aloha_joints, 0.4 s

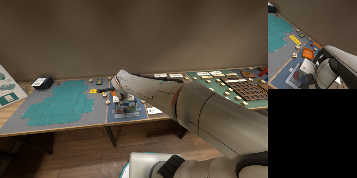R joints -37 -12 127 -37 38 35, 469 266 907, 0 2 -100, 98 19 0, 30, tips 22 32 158, 23 101 158, 9 64 89, -15 61 80, -31 59 72. Torso joints 362. Base. Camera 23 160 1433, 72 2 -69, 3 -100 0
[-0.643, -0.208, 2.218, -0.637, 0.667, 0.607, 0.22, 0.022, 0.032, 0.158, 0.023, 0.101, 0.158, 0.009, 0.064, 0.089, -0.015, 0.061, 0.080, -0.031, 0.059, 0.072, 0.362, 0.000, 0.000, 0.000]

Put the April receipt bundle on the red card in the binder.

[-0.680, -0.209, 2.215, -1.006, 1.068, 1.156, 0.11, 0.022, 0.040, 0.155, 0.024, 0.094, 0.155, 0.009, 0.064, 0.089, -0.015, 0.062, 0.079, -0.030, 0.059, 0.073, 0.362, 0.000, 0.000, 0.000]
